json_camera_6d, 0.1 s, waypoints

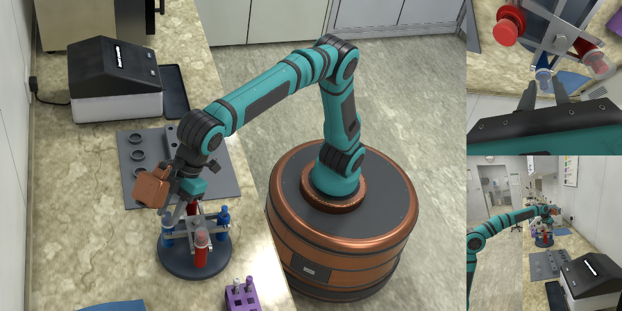R -152 140 1375, -36 85 38, 75 51 -43, 31. Camera 1225, 8 -71 -70
{"arm": {"position": [-0.152, 0.140, 1.375], "rotation": [0.555, -0.130, 0.821, 0.750, 0.505, -0.427], "gripper": 0.031}}

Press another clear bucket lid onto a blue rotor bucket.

{"arm": {"position": [-0.152, 0.141, 1.377], "rotation": [0.559, -0.134, 0.818, 0.749, 0.503, -0.430], "gripper": 0.046}}
